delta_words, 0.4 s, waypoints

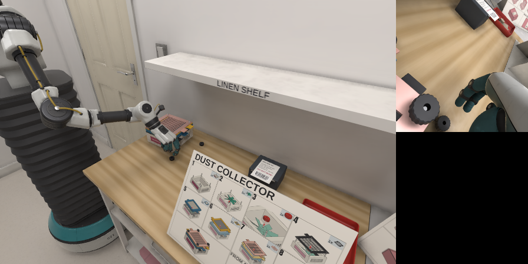R -138 587 729, 0 100 -1, 89 0 -45, 39, tips 15 20 124, 24 74 125, 6 74 125, -10 41 66, -21 39 59. Base. Camera 647, -1 55 83, 100 1 0

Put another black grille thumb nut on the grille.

R right 2 down 16 away 3 tipaway 1 open 1t500500500i500500500m500500500r500500500l499500500 B500500500
